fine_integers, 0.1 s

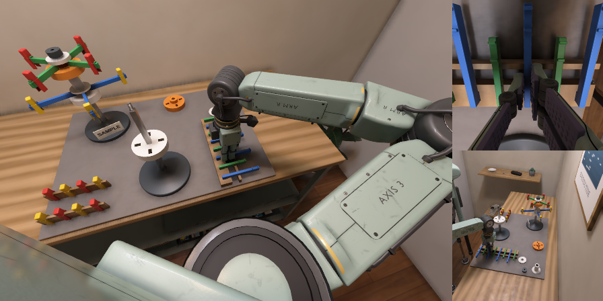R 552 133 52, 0 0 -100, -82 -58 0, 7. Base. Camera 225 24 538, 56 19 -81, 33 -95 0
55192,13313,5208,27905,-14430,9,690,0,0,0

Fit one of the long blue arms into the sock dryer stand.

55192,13312,5710,27905,-14431,24,11,16,6,-1
